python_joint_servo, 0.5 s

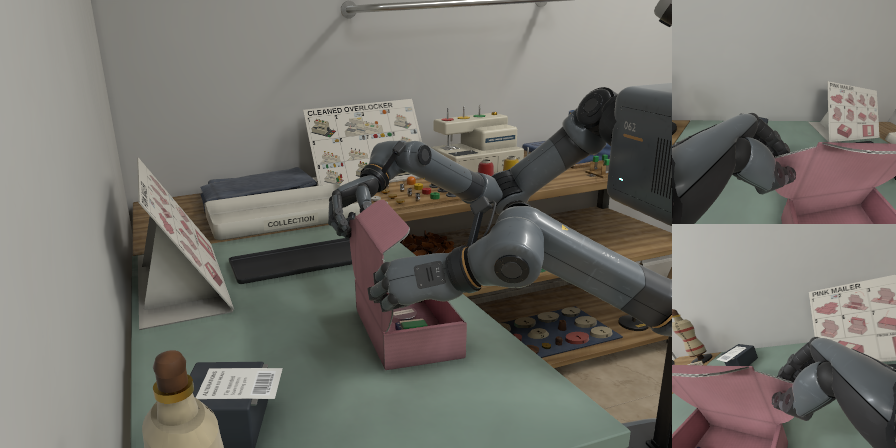R joints 32 30 -12 99 52 -58 46, 695 -118 170, 12 75 -65, 99 -7 10, 6, tips 17 34 123, 24 58 125, 6 55 125, -13 40 67. L joints 30 35 -9 98 58 -57 44, 696 167 168, 13 -76 -64, -99 -10 -9, 5, tips 17 -35 124, 24 -57 125, 6 -57 125, -13 -40 66. Torso joints 548. Base. Camera 918 987 581, -16 -93 -33, -98 19 -5
right.servo_j([0.553, 0.517, -0.213, 1.720, 0.915, -1.012, 0.807])
right.gripper.move(0.006)
right.move_thumb(0.017, 0.034, 0.123)
right.move_index(0.024, 0.058, 0.125)
right.move_middle(0.006, 0.055, 0.125)
right.move_ring(-0.013, 0.040, 0.067)
left.servo_j([0.518, 0.606, -0.162, 1.712, 1.018, -0.997, 0.765])
left.gripper.move(0.005)
left.move_thumb(0.017, -0.035, 0.124)
left.move_index(0.024, -0.057, 0.125)
left.move_middle(0.006, -0.057, 0.125)
left.move_ring(-0.013, -0.040, 0.066)
torso.move(0.548)
base.move(0.000, 0.000, 0.000)

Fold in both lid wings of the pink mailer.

right.servo_j([0.438, 0.367, -0.291, 1.924, 0.297, -1.178, 1.406])
right.gripper.move(0.000)
right.move_thumb(0.019, 0.050, 0.118)
right.move_index(0.023, 0.047, 0.121)
right.move_middle(0.006, 0.045, 0.120)
right.move_ring(-0.013, 0.040, 0.064)
left.servo_j([0.416, 0.498, -0.231, 1.928, 0.457, -1.152, 1.371])
left.gripper.move(0.000)
left.move_thumb(0.020, -0.060, 0.114)
left.move_index(0.023, -0.043, 0.120)
left.move_middle(0.006, -0.043, 0.119)
left.move_ring(-0.013, -0.040, 0.063)
